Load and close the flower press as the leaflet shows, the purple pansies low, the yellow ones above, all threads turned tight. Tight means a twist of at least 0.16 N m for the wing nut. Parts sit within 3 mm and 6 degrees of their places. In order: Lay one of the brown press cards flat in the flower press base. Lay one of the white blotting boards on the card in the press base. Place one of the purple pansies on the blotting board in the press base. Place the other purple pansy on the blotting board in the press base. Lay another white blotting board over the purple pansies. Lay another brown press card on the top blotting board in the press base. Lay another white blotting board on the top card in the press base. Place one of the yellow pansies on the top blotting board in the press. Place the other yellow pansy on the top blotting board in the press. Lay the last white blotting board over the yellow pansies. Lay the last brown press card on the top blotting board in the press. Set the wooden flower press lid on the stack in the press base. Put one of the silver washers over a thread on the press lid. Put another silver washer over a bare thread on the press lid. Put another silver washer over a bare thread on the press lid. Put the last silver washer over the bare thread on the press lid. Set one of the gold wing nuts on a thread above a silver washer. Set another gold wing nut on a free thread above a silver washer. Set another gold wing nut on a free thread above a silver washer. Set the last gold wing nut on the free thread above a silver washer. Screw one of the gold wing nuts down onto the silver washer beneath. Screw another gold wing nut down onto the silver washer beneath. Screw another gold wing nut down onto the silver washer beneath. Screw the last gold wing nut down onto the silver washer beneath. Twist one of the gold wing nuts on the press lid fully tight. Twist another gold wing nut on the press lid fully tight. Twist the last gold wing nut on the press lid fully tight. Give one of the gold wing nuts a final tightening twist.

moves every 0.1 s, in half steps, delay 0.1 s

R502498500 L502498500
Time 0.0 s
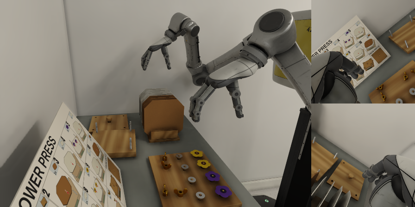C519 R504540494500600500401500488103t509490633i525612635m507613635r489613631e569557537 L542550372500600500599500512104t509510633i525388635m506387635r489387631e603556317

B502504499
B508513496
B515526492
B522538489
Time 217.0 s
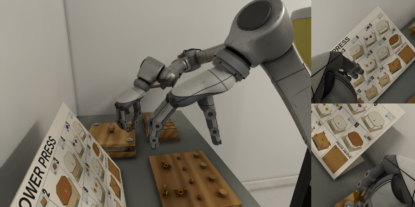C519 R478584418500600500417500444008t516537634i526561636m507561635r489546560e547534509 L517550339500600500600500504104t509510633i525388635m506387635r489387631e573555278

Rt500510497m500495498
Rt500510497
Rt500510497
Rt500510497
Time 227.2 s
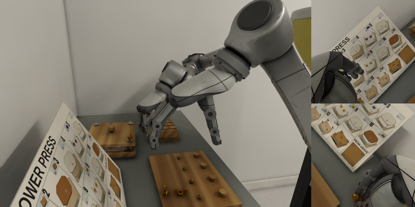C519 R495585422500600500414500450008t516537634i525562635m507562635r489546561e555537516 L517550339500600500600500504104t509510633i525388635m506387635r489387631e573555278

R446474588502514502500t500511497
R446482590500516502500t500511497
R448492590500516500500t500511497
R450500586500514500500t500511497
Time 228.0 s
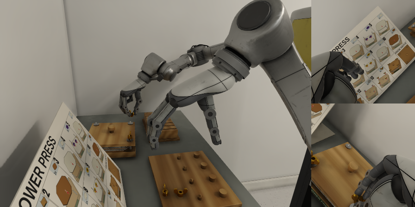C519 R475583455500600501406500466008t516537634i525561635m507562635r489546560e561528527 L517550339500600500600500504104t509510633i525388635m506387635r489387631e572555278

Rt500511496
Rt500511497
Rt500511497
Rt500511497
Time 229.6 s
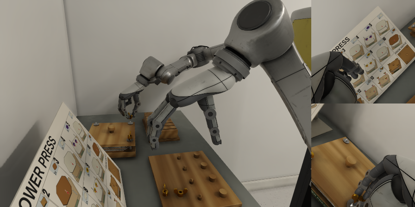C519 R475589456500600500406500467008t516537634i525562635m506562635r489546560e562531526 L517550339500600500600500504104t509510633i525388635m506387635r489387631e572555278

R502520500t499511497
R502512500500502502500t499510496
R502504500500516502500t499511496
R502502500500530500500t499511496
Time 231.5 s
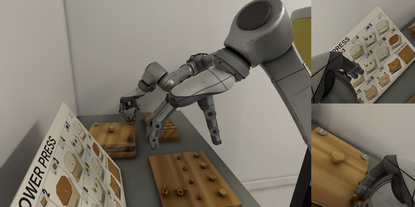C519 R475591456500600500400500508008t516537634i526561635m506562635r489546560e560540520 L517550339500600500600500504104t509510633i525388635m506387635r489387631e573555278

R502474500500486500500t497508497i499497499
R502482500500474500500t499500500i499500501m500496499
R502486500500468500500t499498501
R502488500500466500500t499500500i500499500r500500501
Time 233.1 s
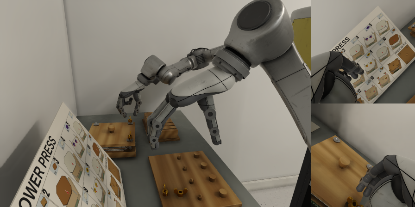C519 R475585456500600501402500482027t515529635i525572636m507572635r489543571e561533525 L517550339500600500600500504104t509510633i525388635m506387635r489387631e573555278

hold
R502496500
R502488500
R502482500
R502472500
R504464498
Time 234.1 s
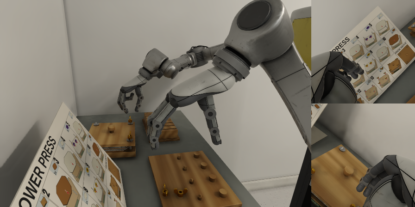C519 R479578446499600501404500471027t515529635i525572636m507572635r489543571e559531524 L517550339500600500600500504104t509510633i525388635m506387635r489387631e573555278

R551504402500466500500
R553506400500464498500e472512466
R553506400500464498500e469510462
R553508400498464500500e471516458
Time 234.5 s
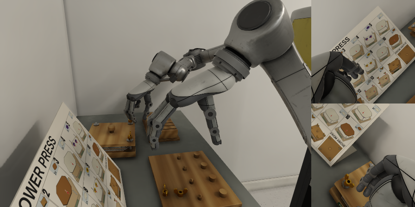C519 R490580426500600502415500448027t515529635i525572636m507572635r489543571e554534517 L517550339500600500600500504104t509510633i525388635m506387635r489387631e573555278

R553510400498464500500e469516452
R551512400498466498500
R553516400498466498500
R551518402498464500500
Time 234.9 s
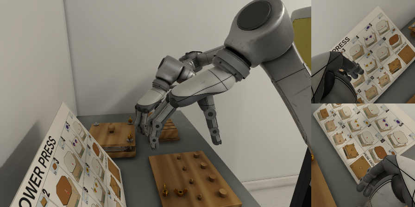C519 R500583404500600501431500428027t515529635i525572636m507572635r489543571e547538506 L517550339500600500600500504104t509510633i525388635m506387635r489387631e573555278

R551518404500464500500
R551520404500464500500
R551522402498464500500
R551526404498466498500
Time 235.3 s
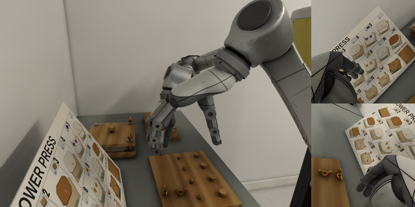C519 R511588383499600501452500412027t515529635i525572636m507572635r489543571e541542492 L517550339500600500600500504104t509510633i525388635m506387635r489387631e573555278

R548526410498468498500
R542524421498470500500
R534518439498478500500e486502449
R523512460498484500500
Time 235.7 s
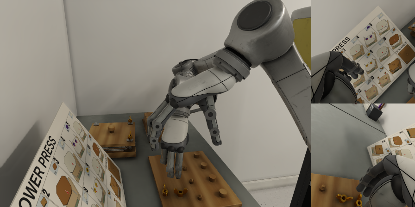C519 R519593366500600500472500404027t515529635i525572636m507572635r489543571e537544478 L517550339500600500600500504104t509510633i525388635m506387635r489387631e573555278

R513506481
hold
R502498502500500500500
hold
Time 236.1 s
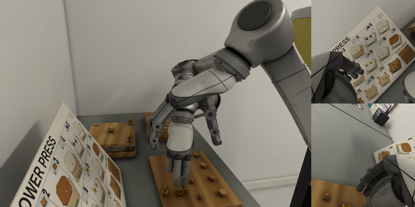C519 R521594364500600500475500403027t515529635i525572636m507572635r489543571e537544476 L517550339500600500600500504104t509510633i525388635m506387635r489387631e573555278

hold
R502510502
R502526504
R502540504
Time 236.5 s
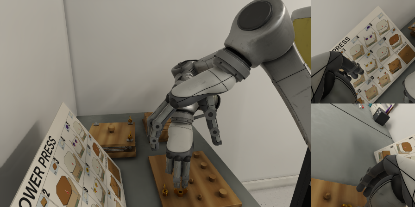C519 R521597364500600500475500403027t515529635i525572636m507572635r489543571e538545476 L517550339500600500600500504104t509510633i525388635m506387635r489387631e573555278

R502548504
R502546504
R502536504
R500520502
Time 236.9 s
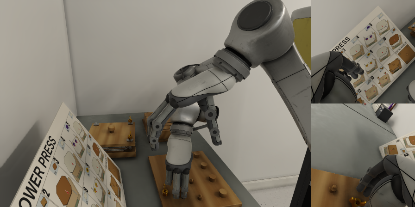C519 R521606364500600500475500403027t515529635i525572636m507572635r489543571e541550475 L517550339500600500600500504104t509510633i525388635m506387635r489387631e573555278

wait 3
R502498502
hold
R502496504
hold
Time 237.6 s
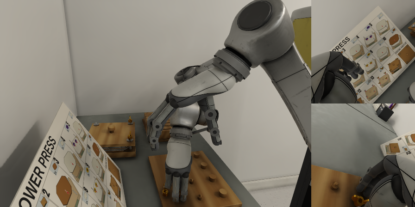C519 R521607364500600500475500403027t515529635i525572636m507572635r489543571e541551475 L517550339500600500600500504104t509510633i525388635m506387635r489387631e573555278

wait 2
Rt501505500i500497500m500497500
Rt501507500i500494500m500495500
Rt501507500m500495500
Rt501506500i500494500m500495500
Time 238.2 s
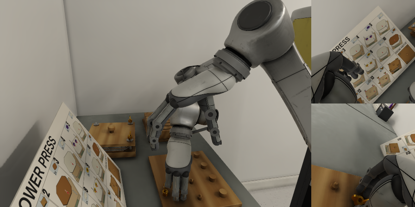C519 R521607364500600500475500403018t516534635i526568636m507569635r489543571e541551475 L517550339500600500600500504104t509510633i525388635m506387635r489387631e573555278

Rt501505500i500494500m500495500
Rt501505500i500494500m500495500
Rt500502499i500498499m500499499
Rt501507498i499498499m500498499r500500499
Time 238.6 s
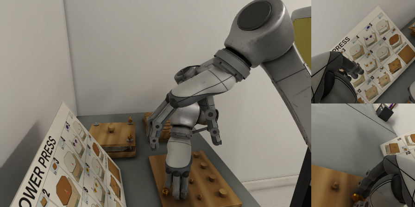C519 R521607364500600500475500403010t516537635i526563636m507564636r489543571e541551475 L517550339500600500600500504104t509510633i525388635m506387635r489387631e573555278

R502500502t501511496i499496498m499496498r500500497
Rt501513496i499494498m499494498
R502494502t501512496r500500497
R502478502t501511496r500500497
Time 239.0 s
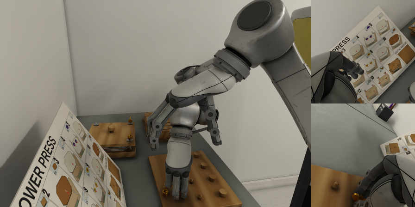C519 R521607364500600500475500403008t517539634i526563636m506564635r489543569e541551476 L517550339500600500600500504104t509510633i525388635m506387635r489387631e573555278

R494458506t501511496i499494498r500500497
R475440518t501511497m500494497r500500497
R456430531t501511497r500501497
R441424540t501511497r500501497
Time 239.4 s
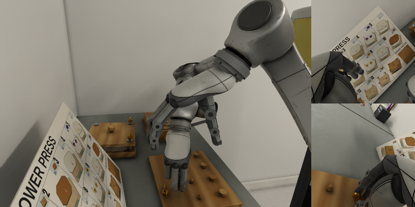C519 R517598366500600500475500403008t517539634i526563635m507564635r489543565e537543479 L517550339500600500600500504104t509510633i525388635m506387635r489387631e573555278

R431424547t501512496r500501497
R423430550500502500500t501512496r500501498
R418438554500506500500t501512496
R414450556500510500500t500511496r500502499
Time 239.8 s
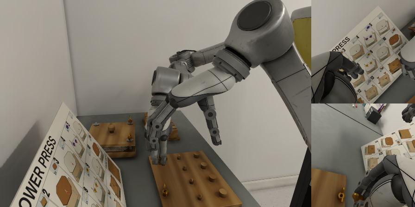C519 R502583376500600500474500403008t517539634i526563635m507564635r489545561e533529486 L517550339500600500600500504104t509510633i525388635m506387635r489387631e573555278

R410462559500514500500t500511497e493454521
R408474561500516500500t500511497
R406482561500518502500t500511497
R406490563500518502500t500512496
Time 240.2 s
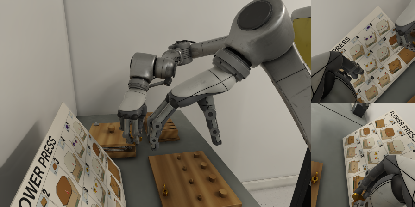C519 R482576388500600500465500406008t517539634i526563635m507564635r489547560e533521490 L517550339500600500600500504104t509510633i525388635m506387635r489387631e573555278

R404492563500520500500t500512496m500495498
R406496561500520500500t500512496
R406500561502522502500t500511496
R406504561502522502500t500511496
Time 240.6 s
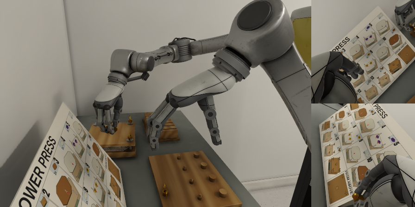C519 R462575402501600499452500412008t517539634i526563635m507564635r489547560e532519489 L517550339500600500600500504104t509510633i525388635m506387635r489387631e573555278

R410510559500522502500t500511496
R423520552500520502500t500511497
R443530538500518504500t500511497
R471534520502514504500t500511497e494512476
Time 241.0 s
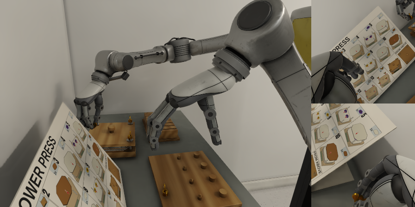C519 R444578413501600499439500421008t517539634i526563635m507564635r489547560e530520483 L517550339500600500600500504104t509510633i525388635m506387635r489387631e573555278

R494532506502508502500t500512496
R502516500500504502500t500512496
Rt500511496
Rt500511497i498494498
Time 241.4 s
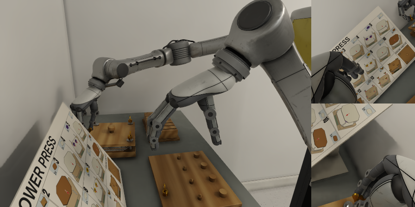C519 R441584415500600500435500424008t517539634i526563635m507564635r489547560e530522482 L517550339500600500600500504104t509510633i525388635m506387635r489387631e573555278

Rt500511497
R504498500t500511497
Rt500512496
R504508502t500512496
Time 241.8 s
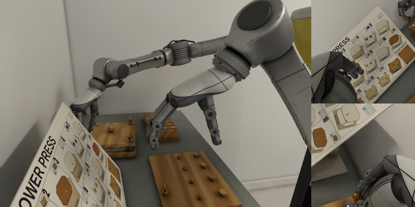C519 R441584414500600500435500424008t517539635i525563635m507564635r489547560e530522482 L517550339500600500600500504104t509510633i525388635m506387635r489387631e573555278

R506524502t500512496
R506532502t500511496
R506532502t500511496
R504522502t500511496
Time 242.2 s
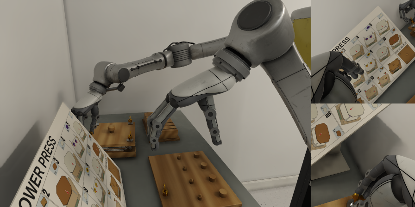C519 R441589415500600500435500424008t517539634i525563635m507564635r489547560e531525481 L517550339500600500600500504104t509510633i525388635m506387635r489387631e573555278

R504514500t500511497
R502506502500512500500t500511497
R502504502500526500500t500512496
R504504502500536500500t500512496
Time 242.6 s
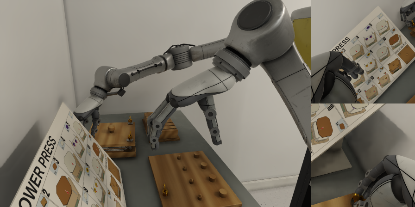C519 R442591415500600500431500428008t517538634i525562635m507563635r489547560e531527482 L517550339500600500600500504104t509510633i525388635m506387635r489387631e573555278

R504504502500538500500t500512496
R504502502500538500500t499512496
R504502500500538500500t499512496e501512492
R504502500500528500500t499512496
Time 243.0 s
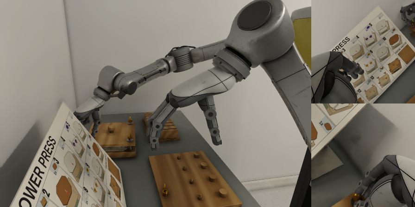C519 R442591415500600500414500449008t517539634i525562635m507564635r489547560e533529483 L517550339500600500600500504104t509510633i525388635m506387635r489387631e573555278

R504498502500514500500t499512496
R504498502t499512496
R502496502t499511497
R502494502t499511497
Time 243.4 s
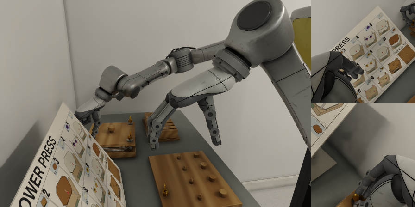C519 R442591415500600500410500457008t517539634i525562635m507564635r489547560e533530483 L516550339500600500600500504104t509510633i525388635m506387635r489387631e573555278

Rt499512497
Rt499512496
Rt499512496
Rt499510497i499495499
Rt499505499i500498499m500498499
Rt500499500i500500499m500500499
Ri500501500m500501500
Rt500499500
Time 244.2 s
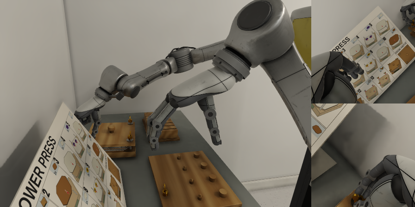C519 R442591415500600500410500457010t516538635i526564635m507565635r489547560e533530483 L517550339500600500600500504104t509510633i525388635m506387635r489387631e573555278

Ri500501500m500501500
Rt500498500i500502500m500502500
Rt499494500i499506500m500505500r500499502
Rt499492500i500508500m500508500r500498505
Rm500505500r500497507
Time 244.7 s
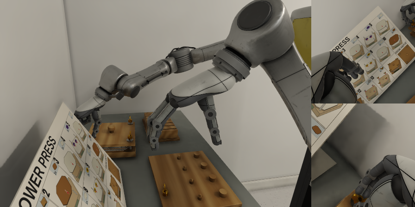C519 R442591415500600500410500457019t516533635i525569636m507569635r489546562e533530483 L517550339500600500600500504104t509510633i525388635m506387635r489387631e573555278

Rr500498507
Rr500499505
Rr500500503
hold
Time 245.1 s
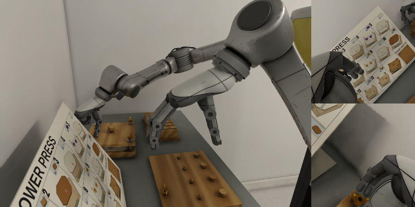C519 R442591415500600500410500457028t515529635i526573636m507573635r489543570e533530483 L517550339500600500600500504104t509510633i525388635m506387635r489387631e573555278

R504496500r500500501
R504490500
R502482502
R502472502
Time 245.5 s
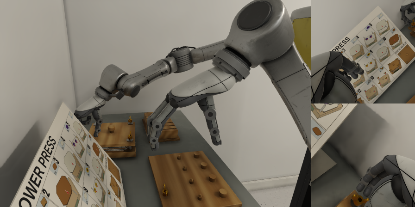C519 R442589415500600500410500457028t515529635i526573636m507573635r489543571e532529483 L517550339500600500600500504104t509510633i525388635m506387635r489387631e573555278

R502462500
R514452493
R529446482
R554452464i500499500
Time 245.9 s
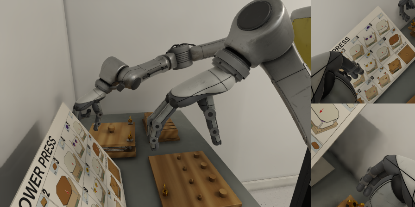C519 R444580413499600500410499457028t515529635i526573636m507573635r489543571e532525486 L517550339500600500600500504104t509510633i525388635m506387635r489387631e573555278

R576466446500502500500
R590480437e500506498
R594488435e499510492
R594494433e499514484
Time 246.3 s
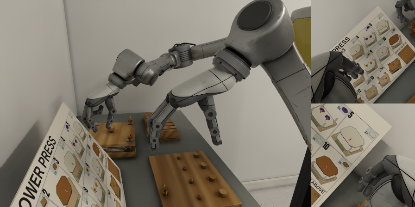C519 R461575400499600500409499458027t515529635i526572636m507573635r489543571e533526487 L517550339500600500600500504104t509510633i525388635m506387635r489387631e573555278

R594500433500502498500e498520476
R594504433
R594508435
R594514435
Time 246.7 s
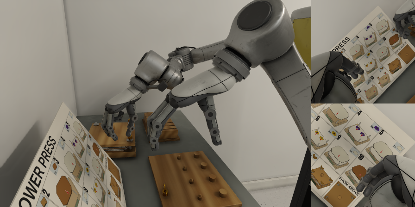C519 R481576386499600500409499459027t515529635i526572636m507573635r489543571e533531482 L517550339500600500600500504104t509510633i525388635m506387635r489387631e573555278

R592522435
R588534438502502500500e502536448
R584546442e506540447
R573552449e513544453
